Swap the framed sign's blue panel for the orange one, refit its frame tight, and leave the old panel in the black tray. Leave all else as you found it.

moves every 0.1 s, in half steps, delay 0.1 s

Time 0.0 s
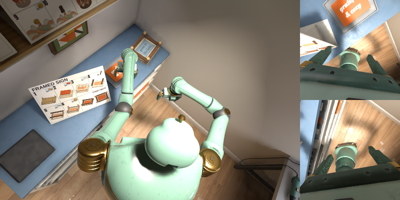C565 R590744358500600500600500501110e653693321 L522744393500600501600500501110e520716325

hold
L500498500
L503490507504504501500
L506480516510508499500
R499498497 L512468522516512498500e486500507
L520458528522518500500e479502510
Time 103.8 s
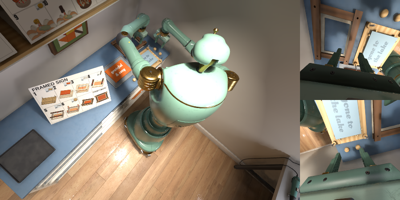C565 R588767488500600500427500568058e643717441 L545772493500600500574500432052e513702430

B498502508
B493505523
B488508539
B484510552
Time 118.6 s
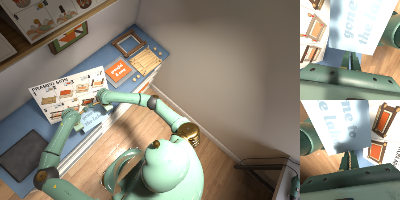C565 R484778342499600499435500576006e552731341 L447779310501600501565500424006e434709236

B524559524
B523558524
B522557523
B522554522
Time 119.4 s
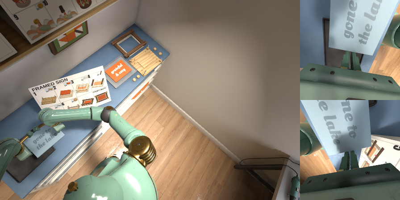C565 R426778310500600499426500567006e498731321 L393779274501600501574500433006e393709202

B514534514
B512529512
B510524510
B507518508
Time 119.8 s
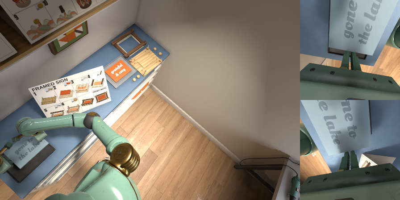C565 R407778298500600500423500564006e478731312 L376779260501600501577500436006e379709188

B505513506
B503507503
hold
hold
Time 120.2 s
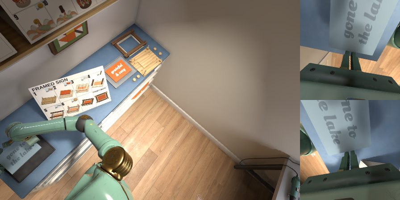C565 R400778292500600500422500563006e471731308 L370779254501600501578500437006e374709183

hold
hold
hold
hold
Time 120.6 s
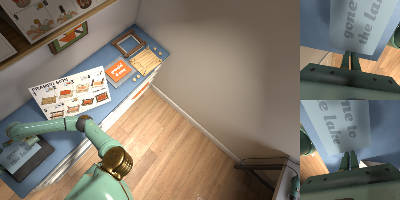C565 R400778292500600499422500563006e471731308 L370779254500600501578500437006e374709183

hold
hold
hold
R499512490 L508510503
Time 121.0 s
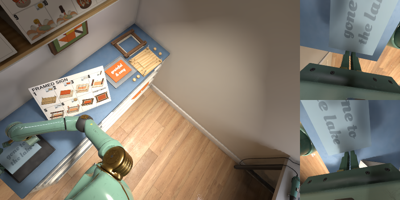C565 R400778293500600499422500563006e471731308 L370779254500600501578500437006e374709183

R501526488 L509526501499502497500
R503538488499502502500 L510538499
R503544488 L510542499503502499500
R501540488 L507538500503502499500
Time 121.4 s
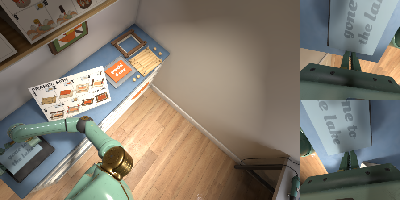C565 R401783292500600500422500563006e472733306 L370784254501600500578499437006e375712183

R499530490 L506530502
R500516493 L507516504
hold
hold
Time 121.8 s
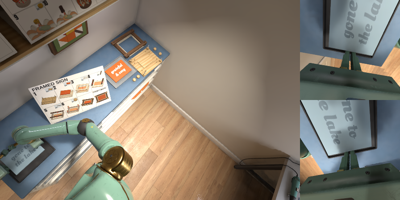C565 R401790291500600500423500563006e473736304 L370791253501600500577500436006e377716184

hold
hold
hold
hold
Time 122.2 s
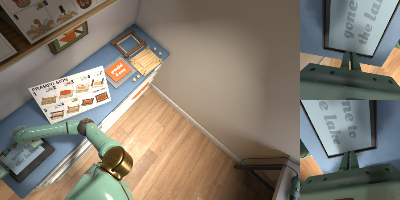C565 R402790291500600500423500563006e473736304 L370791253501600500577500436006e377716184

R496514495498502503500 L505514503
R496532495 L504532505502502497500
R498536496 L504534505
R498530496 L507530504
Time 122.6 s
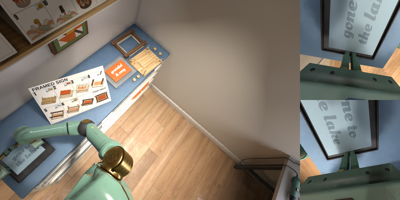C565 R401795291499600499423500564006e474738303 L370796253502600500577499436006e379719185

R498524496 L505524503
R499518494 L505520503
R499510494 L505510503
R498502496
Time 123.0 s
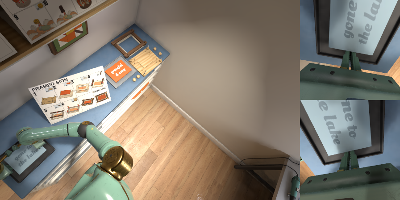C565 R401800291499600499423499564006e474739301 L370801253502600500577499436006e380721186

hold
hold
hold
hold
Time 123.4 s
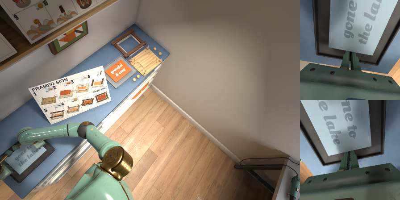C565 R401800291499600499423499564006e474739301 L370801253502600501577499436007e381721186

hold
hold
hold
R503496499 L503496499
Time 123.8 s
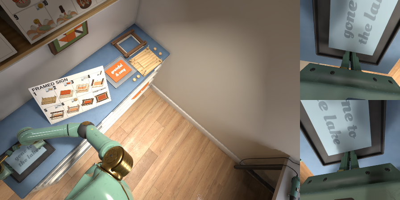C565 R401800291499600499423499564006e474739301 L370801253501600501577499436006e381721186

R505490503 L498490496
R504480505 L498478496
R503468502 L499468497
R500458500 L500458500
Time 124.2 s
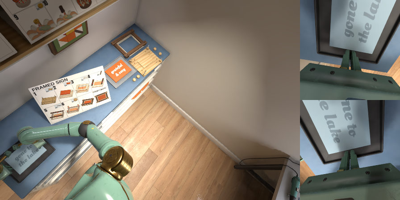C565 R402798292498600499423499564006e475739302 L370799253502600501577499436006e379720184

R500454500 L500454500
R500458500 L501458498
R501462498 L501462498
R501460498 L500458500
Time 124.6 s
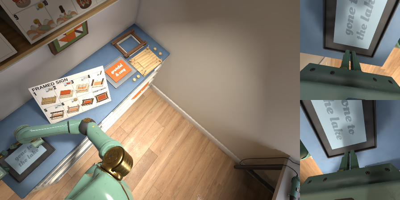C565 R402788292498600499423499564006e474736306 L370789253502600501577499436006e376715182

R501458496501504498500 L500456500500504500500
R499456473501520498500 L501452503500520500500
R498454446500540500500 L498450506500542500500
R499466420497560501500 L497464508500560500500
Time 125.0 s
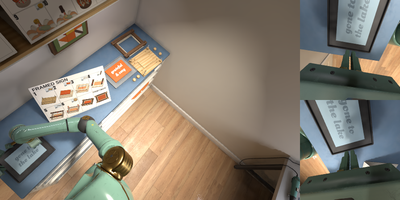C565 R402780289498600499428499569006e473733307 L370781253502600501572500431006e374711181

R498480402498574499500 L500482507500572500500
R499488398500578500500e464498464 L499490509500576500500
R499488393500578500500e462498460 L497490508499578502500
R498488395498578499500e459492458 L497490508499578502500
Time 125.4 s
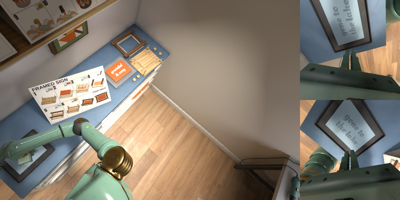C565 R401775266498600500478499598006e464731300 L369775255502600500521499402006e375710184

R499488398499578502500e458488455 L498490511500578500500
R499488401499576502500e459486453 L499492509500574500500
R499488408497570501500e460484452 L498492506500568500500
R499490427498556499500e470486458 L498492506500554500500
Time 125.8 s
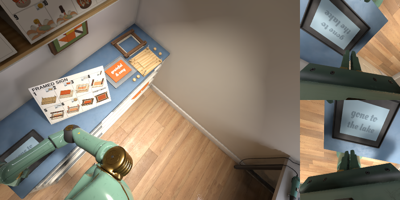C565 R401773247497600501529499596006e457729292 L369773257502600498470499405006e376710186

R500492450500540500500 L499494504502538501500
R501496474499520502500 L501498503502520501500
R501498491499506502500
hold
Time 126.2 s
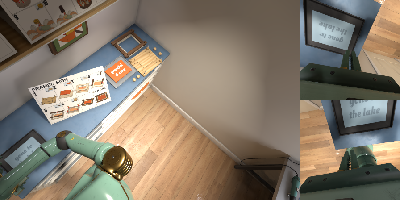C565 R401771235498600502557500582006e452726285 L368772258501600498443499418006e377711187

L500498500500500500500
hold
hold
B500499500
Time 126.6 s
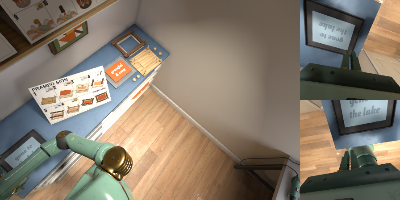C565 R401771235498600502558500582006e452727286 L368772258501600498442499418006e377711187

B499495500
B497491499
B496488499
B495484499
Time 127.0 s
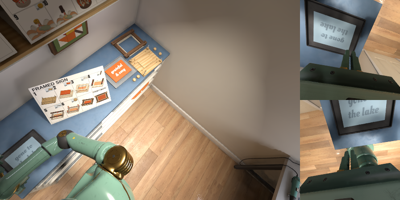C565 R403771237498600502558500582006e455727288 L370772260501600498442499418006e379711190

B494481499
B493478498
B492474498
B491470498
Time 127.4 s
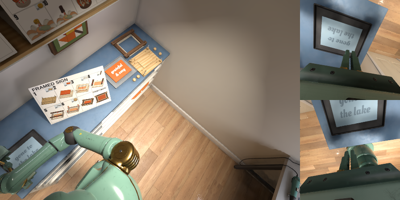C565 R411771243498600502558500581006e463727294 L378772266501600498442499419006e387711197

B490467497
B489464497
B488462497
B488459497
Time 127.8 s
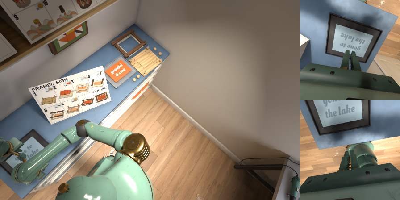C565 R423771253498600502559500581006e477727305 L391772277501600498441499419006e400711208

B487456497
B486454496
B485452496
B484450496
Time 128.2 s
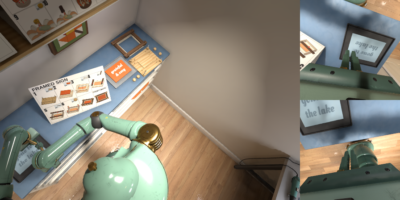C565 R437771265498600502559500580006e490727315 L405772289501600498440499420006e412711218

B484448496
B484446496
B483445496
B483445495
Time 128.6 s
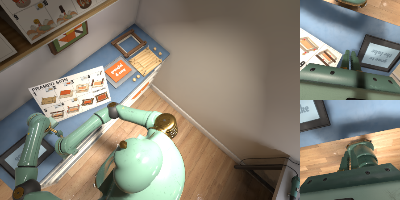C565 R460771283498600502561500580006e516727333 L428772307501600498439499420006e436711238

B482443495
B482442496
B483442496
B482441495
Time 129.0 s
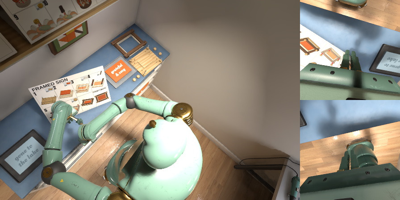C565 R479771297498600502562500579006e533727345 L447772322501600498438499421006e452711251

B482441495
B482440496
B482442496
B482443495
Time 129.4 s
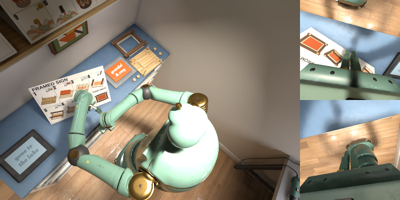C565 R505771317498600502563500578006e562727366 L474772342501600498437499422006e480711273

B483444495
B483443496
B483446496
B483446496
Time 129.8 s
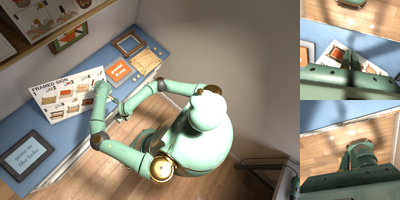C565 R524771331498600502564500577006e579727377 L493772357501600498436499423006e496711285

B484448496
B485450496
B485452496
B486454496
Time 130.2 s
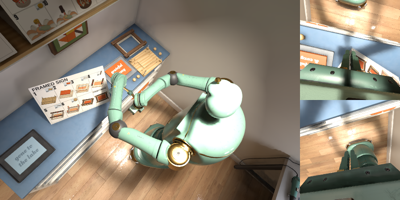C565 R544771345498600502565500576006e600727391 L514772371501600498435499424006e516711300

B487458496
B487460497
B488462497
B490466497
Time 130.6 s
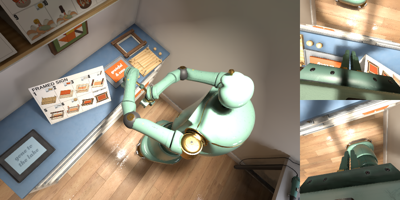C565 R564771358498600502566500576006e622727405 L533772385501600498434499425006e536711315

B491469498
B491471498
B492474498
B494478498
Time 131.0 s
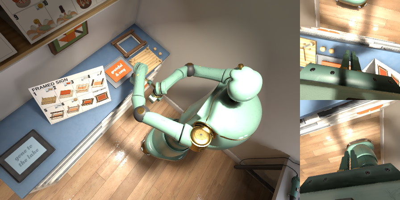C565 R576771367498600502566500575006e633727412 L546772393501600498434499425006e547711323

B495482499
B495485499
B496489499
B498492499
